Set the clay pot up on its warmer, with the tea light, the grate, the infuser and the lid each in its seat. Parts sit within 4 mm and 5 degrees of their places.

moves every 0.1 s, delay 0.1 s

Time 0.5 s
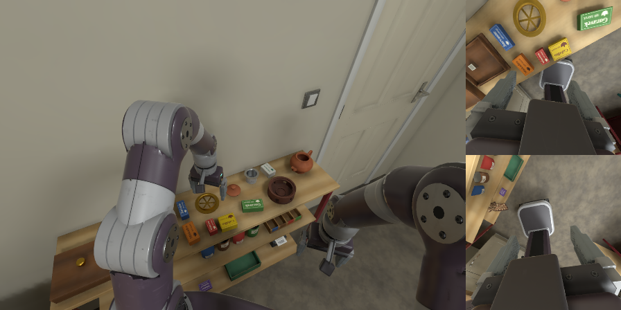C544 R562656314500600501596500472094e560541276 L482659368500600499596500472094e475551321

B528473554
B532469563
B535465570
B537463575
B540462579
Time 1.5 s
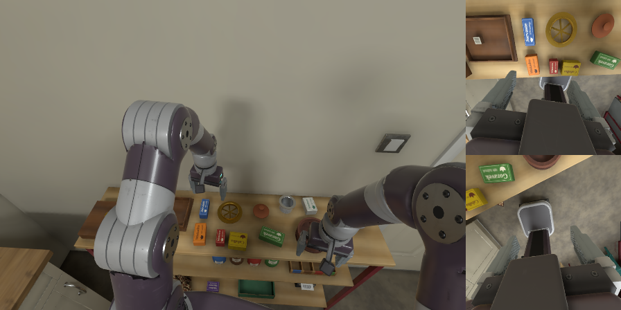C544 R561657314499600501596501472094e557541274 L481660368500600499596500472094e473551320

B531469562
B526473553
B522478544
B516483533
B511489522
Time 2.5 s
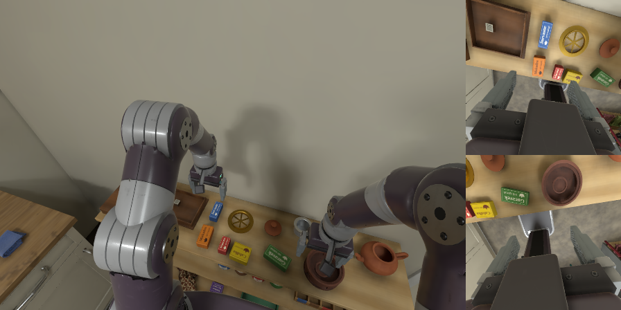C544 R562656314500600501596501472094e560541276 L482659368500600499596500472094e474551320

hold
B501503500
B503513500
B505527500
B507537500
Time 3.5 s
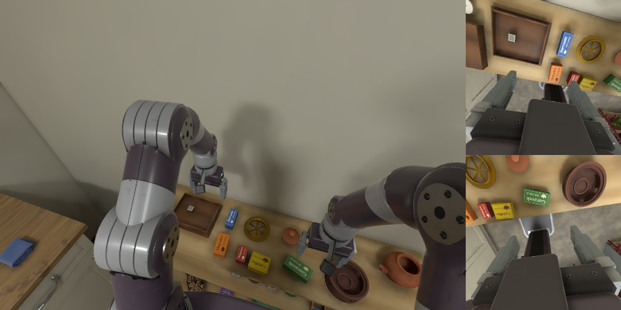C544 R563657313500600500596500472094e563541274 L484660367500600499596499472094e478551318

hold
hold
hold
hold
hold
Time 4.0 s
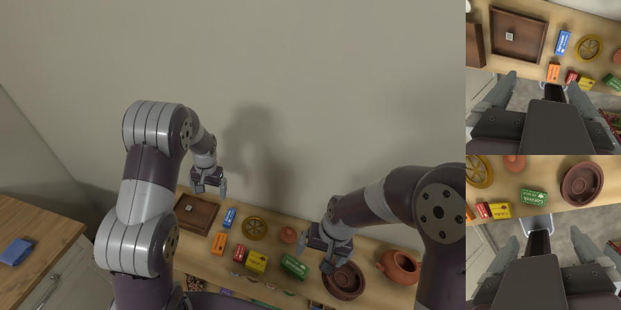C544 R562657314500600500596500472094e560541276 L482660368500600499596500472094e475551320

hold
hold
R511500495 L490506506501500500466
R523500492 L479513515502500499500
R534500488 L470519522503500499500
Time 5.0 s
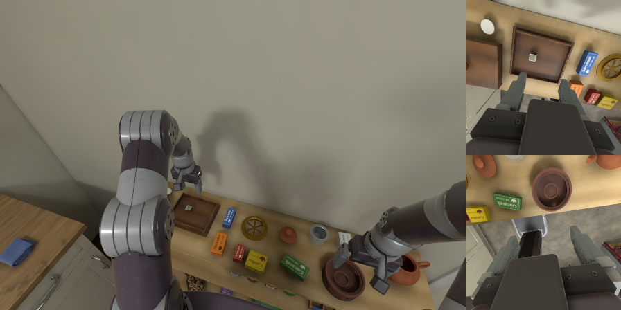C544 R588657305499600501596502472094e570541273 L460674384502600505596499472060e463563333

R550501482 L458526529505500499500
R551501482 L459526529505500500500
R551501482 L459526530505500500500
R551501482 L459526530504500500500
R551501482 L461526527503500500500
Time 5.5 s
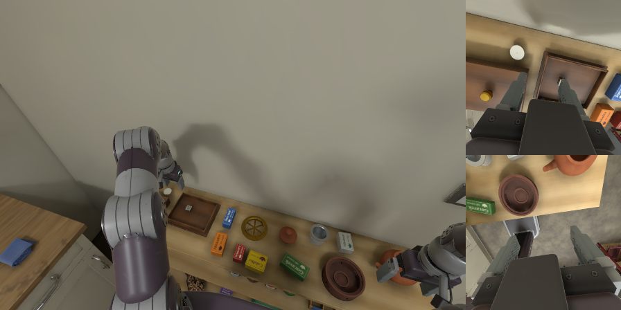C544 R615658297499600501596502472094e584544270 L438689399504599511596499471060e450581343

R550501482 L466525523
R547502483 L476523516
R543502484 L485519510
R534501487 L494510504
R524500490500500499500 L498502501
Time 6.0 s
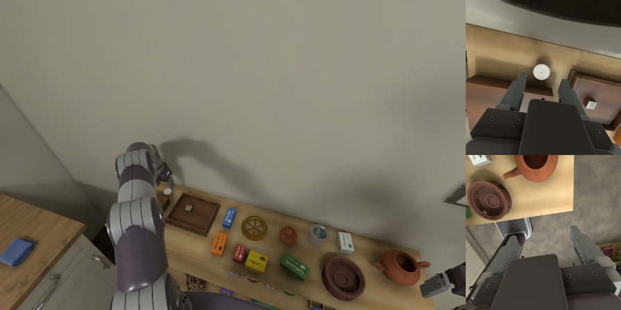C544 R637659290499600501596501472094e598549267 L425700408505599512596499471060e441603347

R512499494
R504499497 L499499500501500500500
hold
R500500500
L500499499
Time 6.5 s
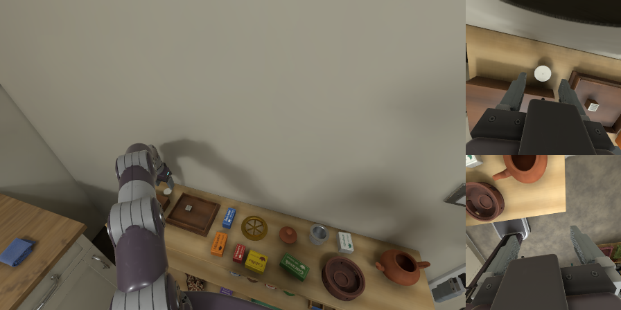C544 R644659287500600501596501472094e601551266 L425701409504599514596500471060e441604347

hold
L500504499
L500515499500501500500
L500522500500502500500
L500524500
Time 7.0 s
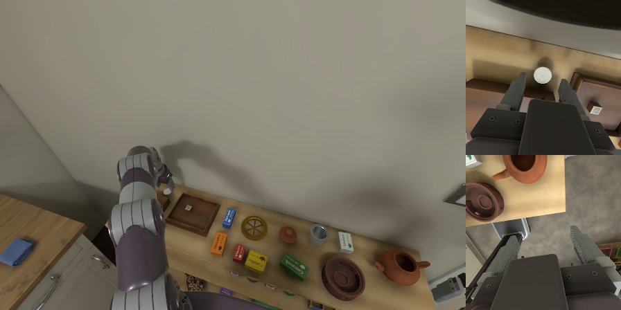C544 R644659288500600501596500472094e601551267 L425706409505599513596500470060e441607348

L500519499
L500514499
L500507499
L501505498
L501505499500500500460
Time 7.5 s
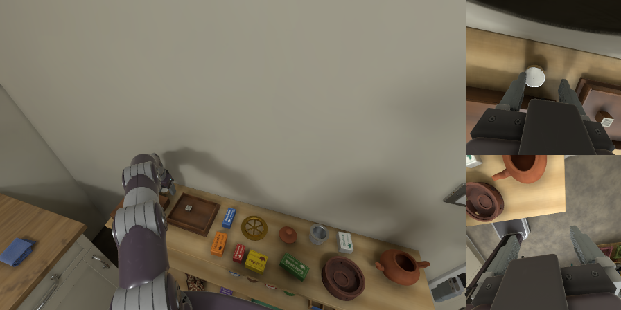C544 R644659288500600501596501472094e601551267 L424713410504599514595500470060e440615349

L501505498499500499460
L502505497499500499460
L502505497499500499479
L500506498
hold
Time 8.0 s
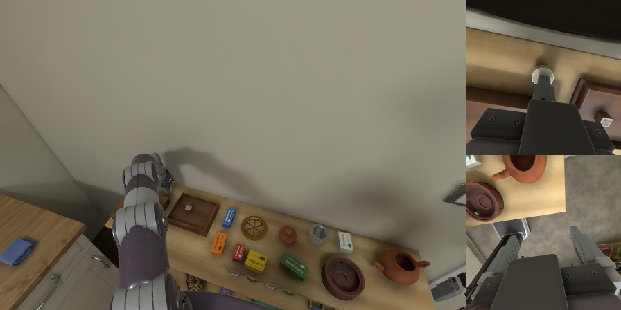C544 R644659288500600501596501472094e601551267 L424712410504599514595501470000e440615349

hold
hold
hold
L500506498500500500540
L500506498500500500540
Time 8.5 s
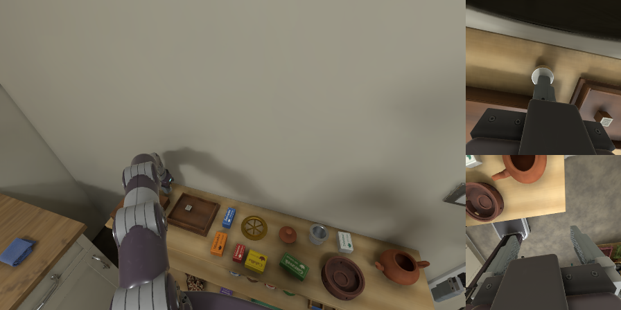C544 R644659288500600501596501472094e601551267 L424712410504599514595500470000e440615349

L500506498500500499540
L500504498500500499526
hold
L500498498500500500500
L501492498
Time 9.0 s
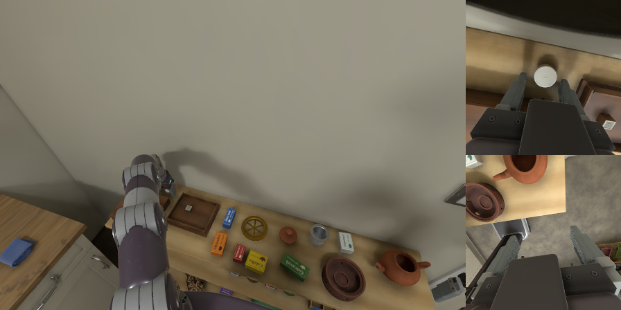C544 R644659287500600501596500472094e602551266 L425714409504599514595500470060e441616348

L500481499
L500475500
L500476499
L500482498
hold
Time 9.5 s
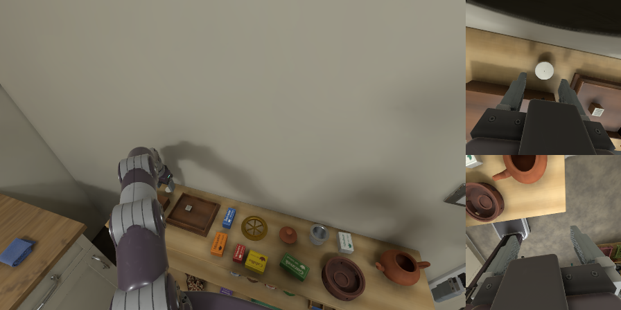C544 R644659288500600501596500472094e601551266 L425704409504599514595500470060e441608348

hold
hold
hold
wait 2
L500498499
hold
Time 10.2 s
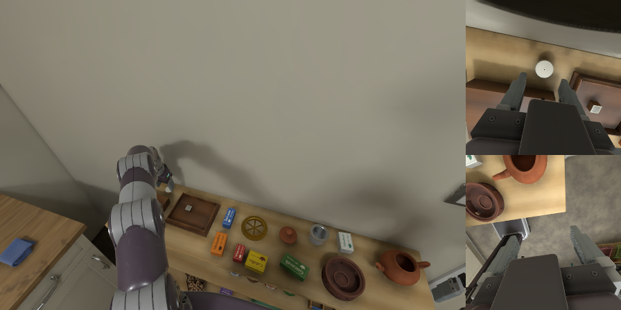C544 R644659288500600501596500472094e601551266 L425703409504599513595500470060e441606348

hold
L500499498
hold
L500500500501500500500
L502508505505500498500
L504516509508500497500
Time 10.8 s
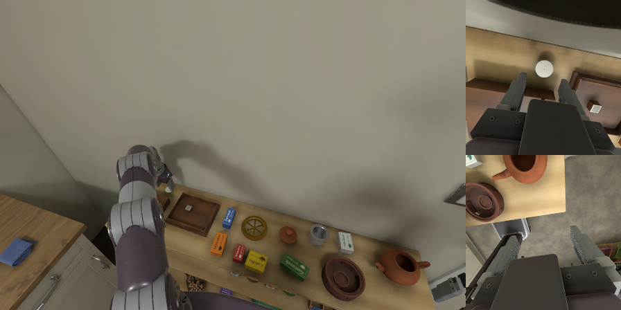C544 R644659288500600501596500472094e601551266 L425703409504599514595500470060e441606348

L502519507506500498500
L501518504
L501514501
L500510499
L500505499
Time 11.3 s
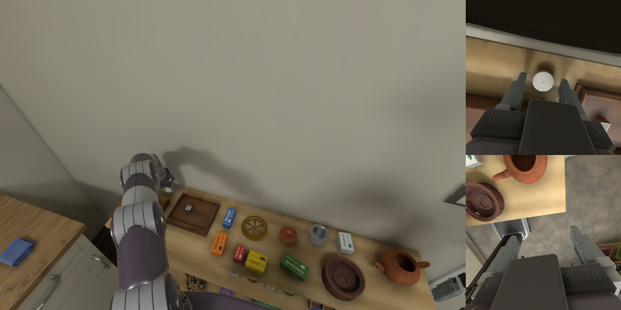C544 R644659288500600501596500472094e602551266 L426712412507598521595499470060e440614348

hold
L500499499
L500499499501500500460
L500499499500500500460
L500499499500500500460
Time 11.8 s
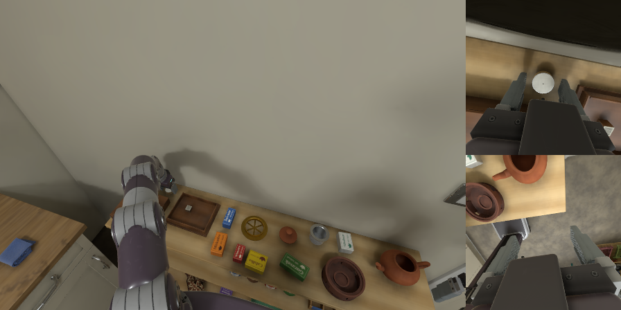C544 R644659288500600501596500472094e601551266 L426714412507597522595500470048e440615348

L500499499500500500490
L500499499500500500490
L500499499500500500490
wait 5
L500486498500500501500
L502472497500500502500
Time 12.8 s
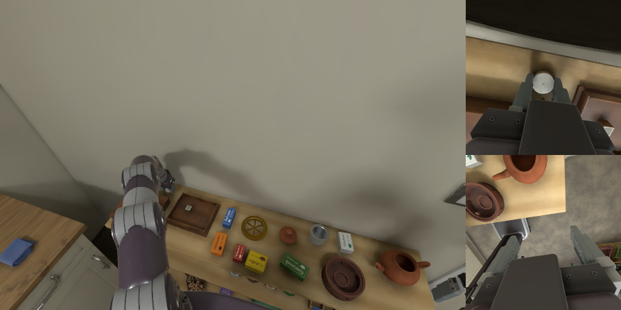C544 R644659288500600501596500472094e601551266 L426714412507597521595500470036e440615348

L510461493499499503500
L520458486499499503500
L532464480499500503500
L541474475499500502500
R500499499 L546484473
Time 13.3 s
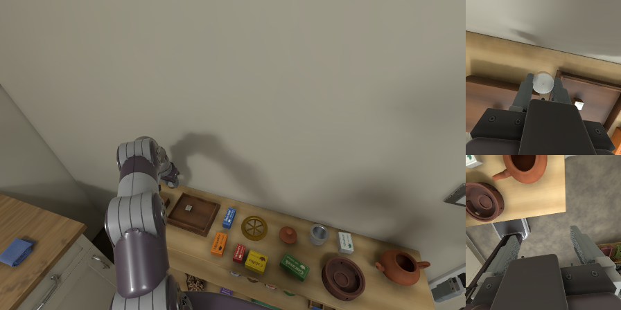C544 R644659288500600501596500472094e601551267 L436696406501598522595505471036e446593346

L548491472499500500500
L549496472
L550498471
L550499471500500499500
L550499471500500498500
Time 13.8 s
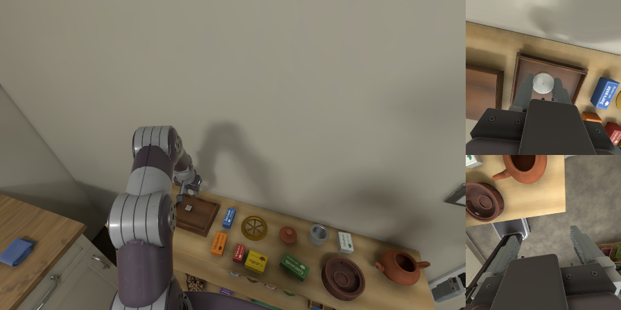C544 R644659288500600501596500472094e601551266 L461692392500598521596506471036e461578341

L550499471500501497500
L550499471500501497500
L550499472500501497500
L550500471500501496500
L551499471499501496500
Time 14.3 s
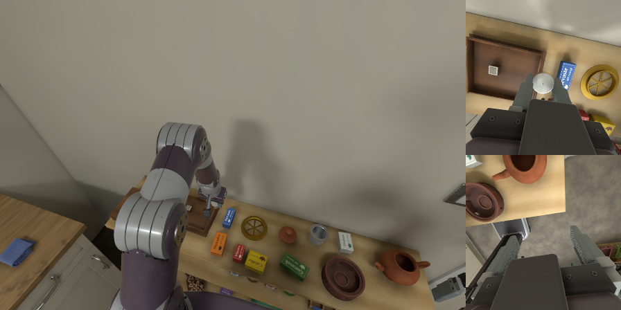C544 R644659288500600501596500472094e601551267 L487692378504597522595503470036e477573336

L551499471498501496500
L552499471498501496500
L552499470498501496500
L552498470498501497500
L553498470497501497500
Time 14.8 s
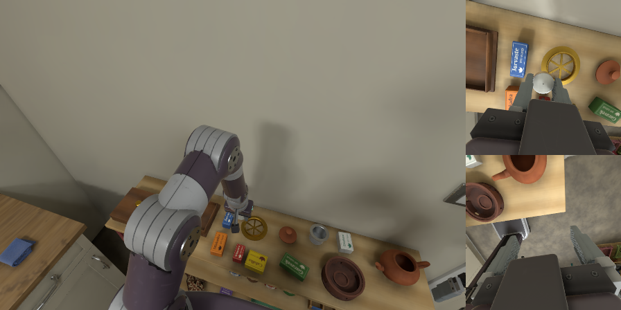C544 R644659288500600501596500472094e601551267 L513692363510597520595496469036e493571329

L553498470497501498500
L552497471497501498500
L552498470497501498500
L551498469
L550499469498500499500
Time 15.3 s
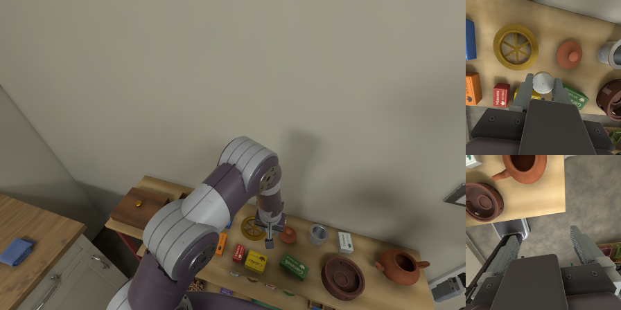C544 R644659288500600501596500472094e601551267 L539691349513598515594492468036e509571320

L550499469498500500500
L549498470
L548498470499500500500
L548499470500500501500
L548498471501500501500
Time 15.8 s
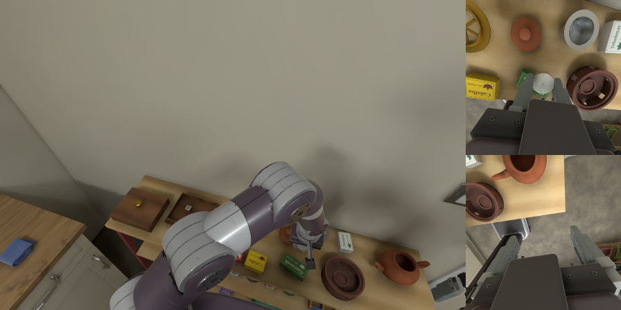C544 R643659288500600501596500472094e600551267 L563691335512598513595493469036e523575308

L548498472502500501500
L547499472503499501500
L545500474504499501500
L540502476504500501500
L529506482503500501500
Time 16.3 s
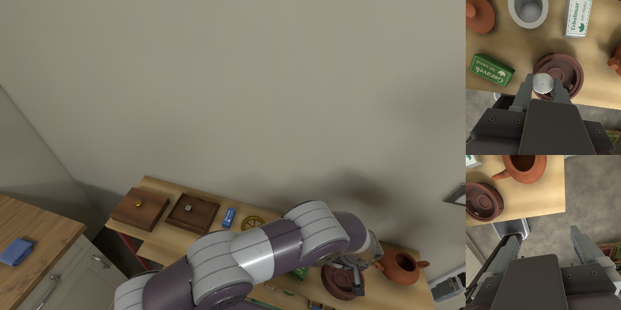C544 R643659288500600501596500472094e600551267 L590691320507598519595499470036e535586296

L518509489503500500500
L508507495
hold
hold
hold
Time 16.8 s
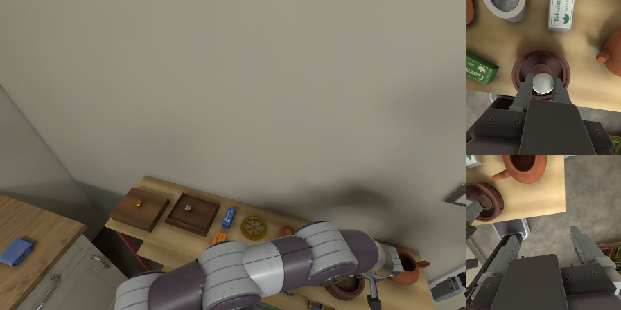C544 R643659288500600501596501472094e600551267 L597695316507597522595500469036e540595291

hold
hold
hold
L498499500
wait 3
L498509499
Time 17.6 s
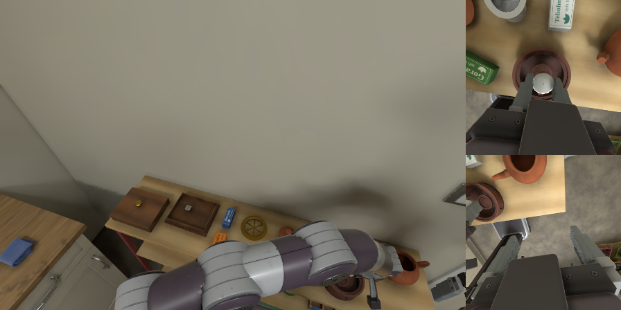C544 R643659288500600501596501472094e600551267 L597695317507597522595500469036e540595291

L498519499
L498524498
L499522498
L498517499
L498512499
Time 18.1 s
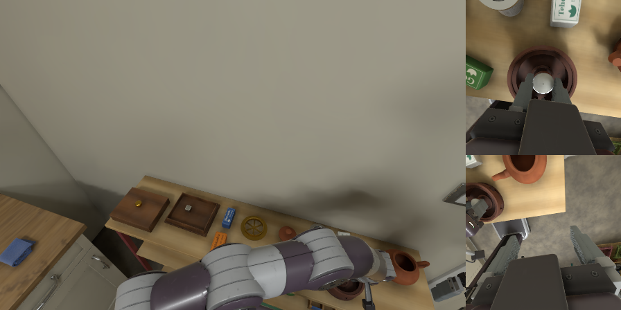C544 R643659288500600501596501472094e600551267 L597704316506597522595500470036e541602291

L498509499
L499508499
L499508499
L499508499
hold
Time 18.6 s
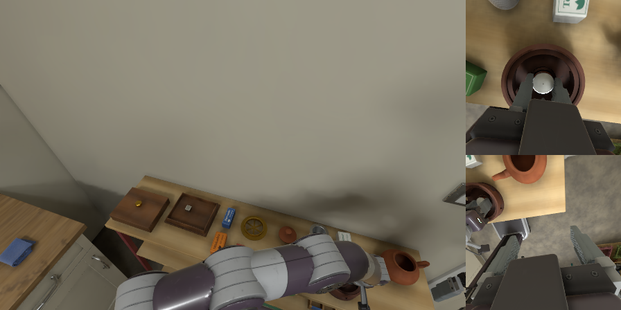C544 R643659288500600501596501472094e600551267 L597710316507597522595500470036e542607291

hold
hold
L498500500500500500512
hold
hold
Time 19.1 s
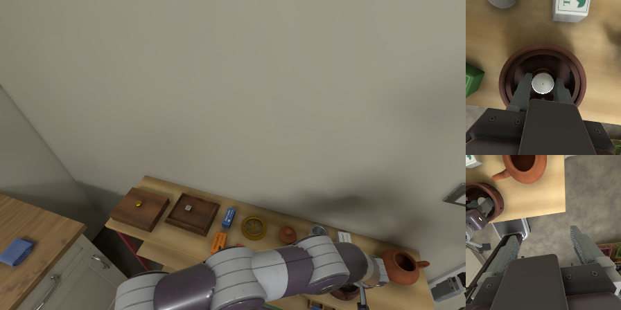C544 R643659288500600501596501472094e600551267 L597711316507597522595500469041e542608291

hold
R493501503 L499493499499500500500
R483504510 L499480499497500499500
R472508517 L494468500496500498500
R463510523 L485460503496501498500
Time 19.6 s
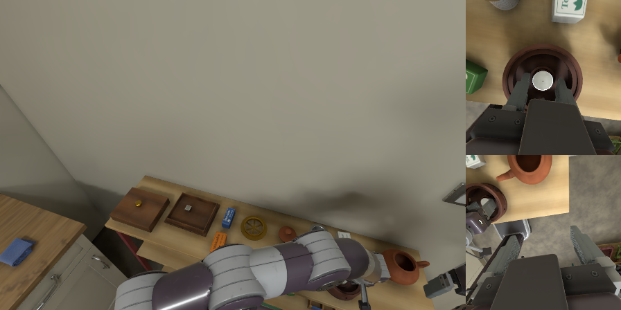C544 R640660290500600501596501472094e599551269 L596708316507598520595499469048e541605292

R457512526 L472465507495501499500
R455513528 L459476512495501499500
R455514529 L450487515496500498540
R455514529 L447492516497500498540
R455514529 L446494516498500499528
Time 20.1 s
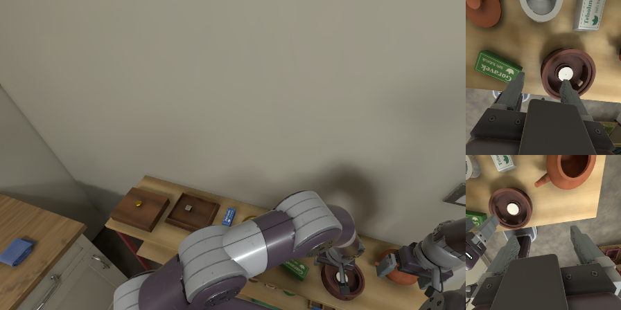C544 R617668305500600500596500472094e592552279 L578693321513599512595492468082e532582298

R455513529 L446495516
R454514528 L446495516500500500500
R455514528 L446494517501500499500
R454514529 L445494517
R454514530 L445494517502500501500
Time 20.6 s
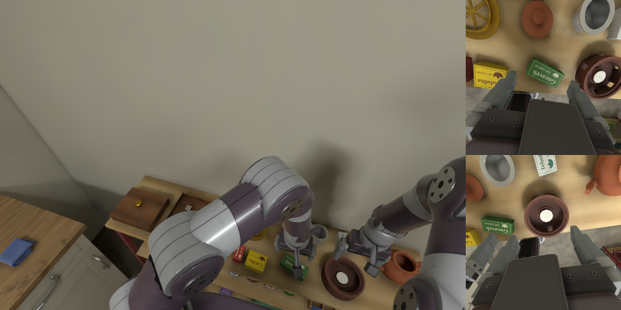C544 R594676321500600500596500472094e581556292 L551690330516598511594489468094e519571306

R455514530501500500500 L445494518503500501500
R456514529 L445495519503499502500
R455514529 L445494519503499502500
R454515530 L444493520504499503500
R455514530 L444493520504499503500
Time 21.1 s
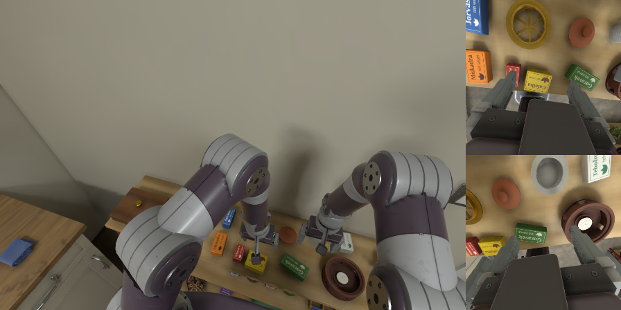C544 R570684336501600500596499471094e567564304 L523688338514598515594491468094e503564313

R455514529 L444493519504499504500
R455514529 L444493519503499505500
R455515529 L443493520503498505500
R456515530 L444493520502498505500
R457515530501500500500 L444493519501499505500
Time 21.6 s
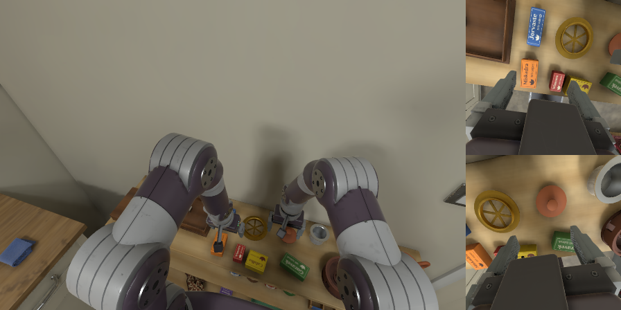C544 R547692351500600500596500472094e552575314 L495685348509597521595498469094e484563313

R458515529 L446493518501499506500
R461516526 L449493516501499506500
R468516520 L456492513500499505500
R479516513 L467494510
R490512508 L480496507500499503500
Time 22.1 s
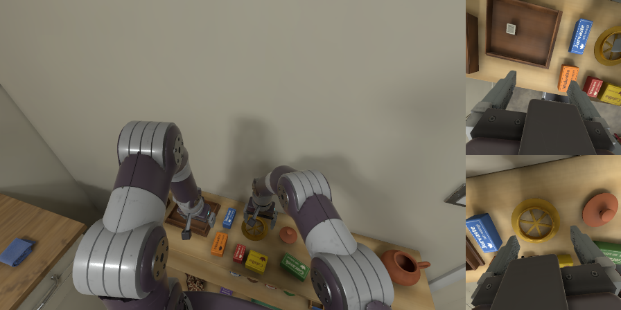C544 R528700364501600499596499472094e539591319 L472682355502598522595505470094e470560319

R497506503
L498497500
hold
hold
hold
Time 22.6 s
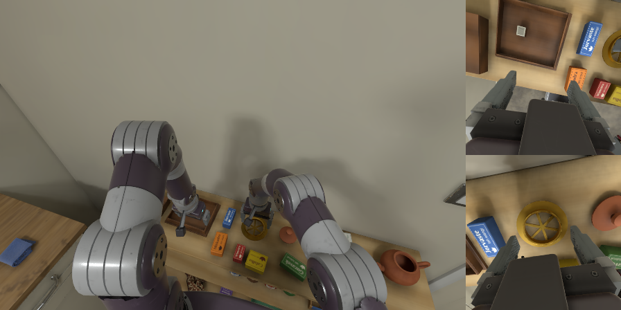C544 R525704366500600500596500472094e538595320 L467682357500598522595507471094e467560320

hold
L502499499
hold
hold
hold
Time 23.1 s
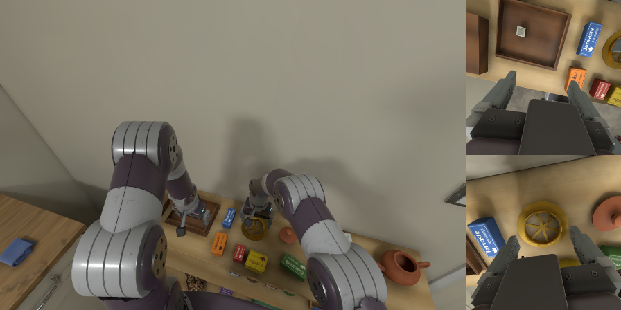C544 R525704366500600500596500472094e538595320 L467682357499598522595507471094e467560319

R500507499
R499515500
R499517500
R500514499
R501510498
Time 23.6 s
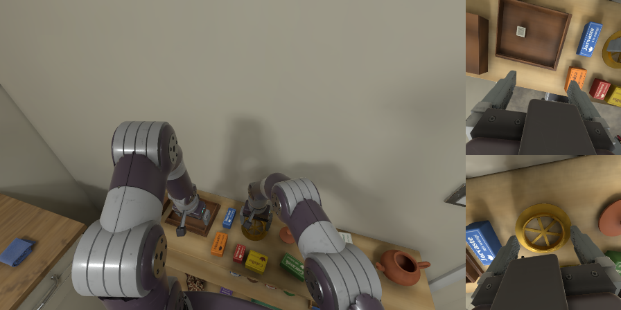C544 R525710366500600500596500472094e537600321 L467682357499598522595507471094e467560319

R501507499
R500504499
R500501499
hold
R501498499500500500460
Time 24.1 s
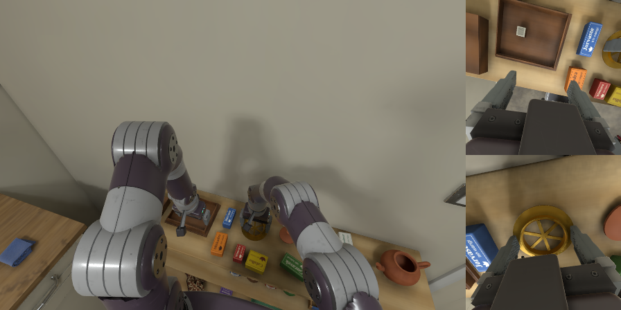C544 R525713366500600500596500472094e537603321 L467682357499598522595507471094e467560319

R501499499500500500460
R501499499500500500460
R500499499500500500490
R500499499500500500490
R501499499500500500490
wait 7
R501498498
hold
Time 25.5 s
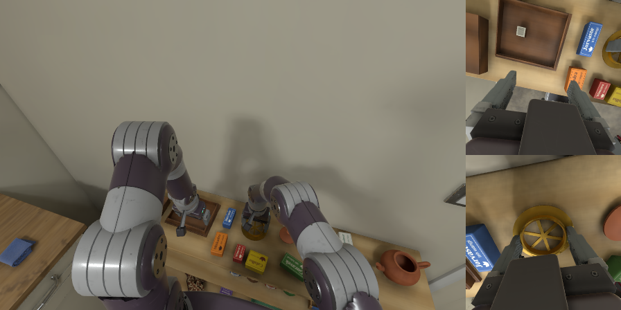C544 R525713366500600500596500472082e537603321 L467682357499598522595507471094e467560319

R500498498
hold
hold
R502486498
R504472497
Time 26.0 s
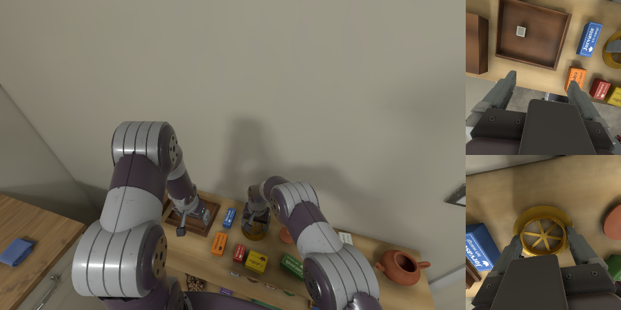C544 R525712366500600500596500472082e537603321 L467682357499598522595507471094e467560319

R510461492
R519458485
R530464478
R538473473
R543483469
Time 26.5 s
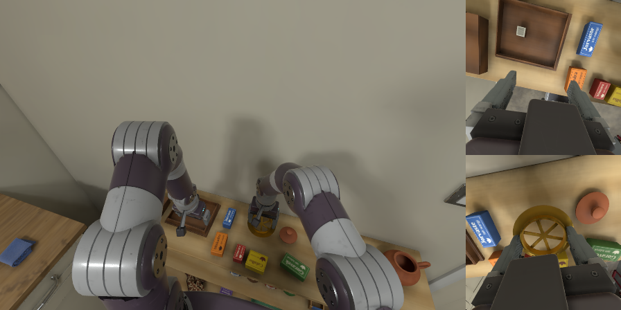C544 R532695361500600501596500472082e542584317 L467682357500598521595507471094e468560319

R545490467499500500500
R546495466
R546497466
R545498466
R545498466
